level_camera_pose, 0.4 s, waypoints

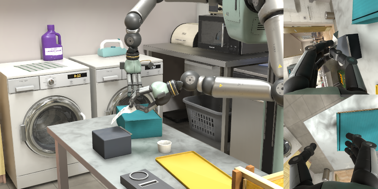R -50 434 1788, -4 99 9, 21 10 -97, 80, tips 0 -50 145, 23 48 147, 0 48 147, -23 48 147. L -36 413 1464, -92 39 4, 38 92 -6, 0, tips 0 6 144, 23 -2 145, 0 -8 146, -23 -2 145. Base. Camera 584, 0 25 97, 100 1 0
R488609697496599509521510403080t500500500i500500500m500500500r500500500 L491603616408539504538592494000t500500500i500500500m500500500r500500500 B500500500

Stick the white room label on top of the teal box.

Rt500501500 L493602617416542534537591480000t500496499i500500499m500506497
